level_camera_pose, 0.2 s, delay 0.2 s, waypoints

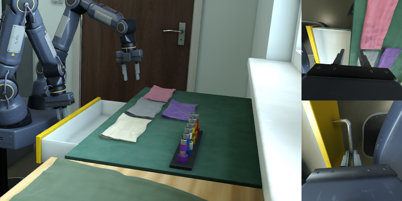R -328 507 1523, 21 98 -5, -95 21 21, 12. L -65 335 1694, 15 99 -4, 96 -15 -21, 45. Base. Camera 1206, 2 25 97, 100 -6 0
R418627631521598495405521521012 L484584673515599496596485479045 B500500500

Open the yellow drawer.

R412628632512599498403512522000 L484584674516599496596484478045 B499499500
